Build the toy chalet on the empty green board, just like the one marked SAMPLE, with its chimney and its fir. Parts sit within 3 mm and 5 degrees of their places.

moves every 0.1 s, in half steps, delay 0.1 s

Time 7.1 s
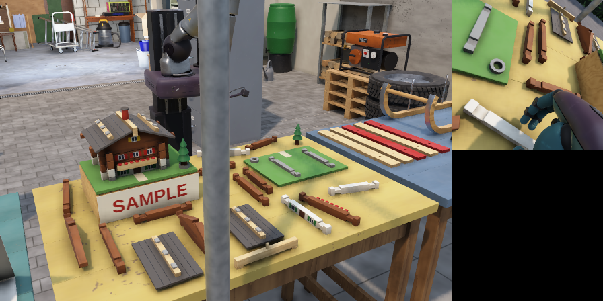C522 R497644612499599517508517402026t515526624i524567625m506567625r490540566l478539560e504501640

R496524502t500504500i500495500m500495500
R498516500t500504500i500495500m500495500
R498508500t500504500i500495500m500495500
Rt500504500i500495500m500495500
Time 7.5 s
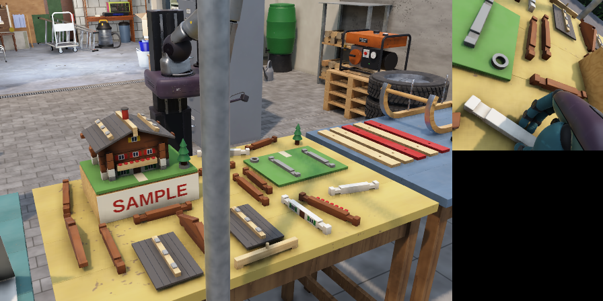C522 R497646612499599517508517402017t515529625i524562625m506561626r490540566l478539560e506505637

Rt500499500i500495500m500499500
Rt500502499i500499499m500499499
Rt501511497i499497499m500496498r500500498l501500499
Rt502521494i499494497m500491496r500500497l501500497
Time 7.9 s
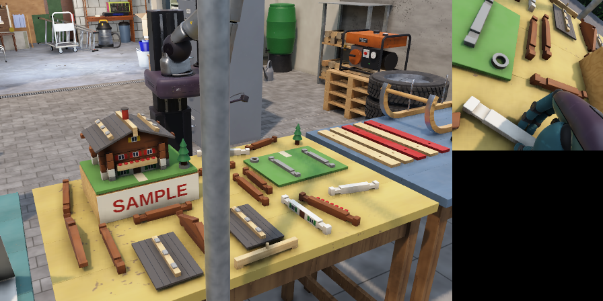C522 R497647612499599517508517402016t515529624i524560625m506560625r490540566l478539560e506505636

Rt502524492i498490497m500489495
Ri498490496r500500497l501500497
R498496500i498489496m499488495r500500497l501500497
R498488500
